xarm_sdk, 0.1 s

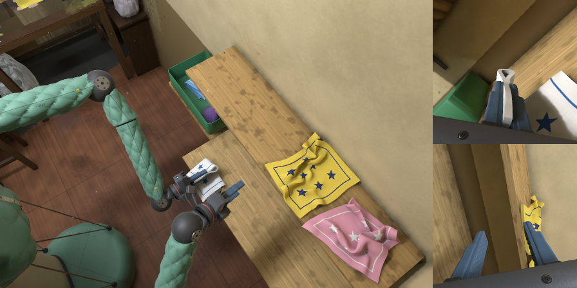R 802 -331 1123, 94 14 -31, 31 4 95, 50. L 786 -136 855, 100 1 0, 0 -54 -84, 6. Base. Camera 595 -554 2079, 23 37 -90, 84 -55 -2
right.set_servo_cartesian([802.0, -330.9, 1122.9, 108.1, 0.0, 98.3])
right.set_gripper_position(386)
left.set_servo_cartesian([786.3, -136.0, 855.0, -90.1, -32.6, -89.4])
left.set_gripper_position(49)
base.move(0.0, 0.0, 0.0)

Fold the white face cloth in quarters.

right.set_servo_cartesian([802.0, -331.1, 1123.0, 108.1, 0.0, 98.3])
left.set_servo_cartesian([786.1, -149.3, 846.8, -89.9, -25.6, -90.0])
left.set_gripper_position(46)
